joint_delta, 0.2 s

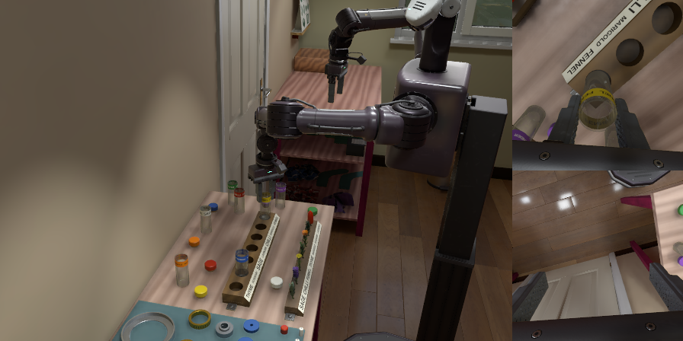R joints 161 56 -146 118 -84 33 135, 392 -320 368, 0 0 -100, 0 100 0, 110. L joints 92 23 -110 86 -70 3 115, 498 91 113, 1 -1 -100, 63 78 0, 35. Torso joints 868. Base. Camera -44 1392 912, 36 -82 -44, -91 -41 1

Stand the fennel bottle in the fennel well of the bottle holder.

R493491501489503504495500 L484488489478510499492466 T498 B500500500
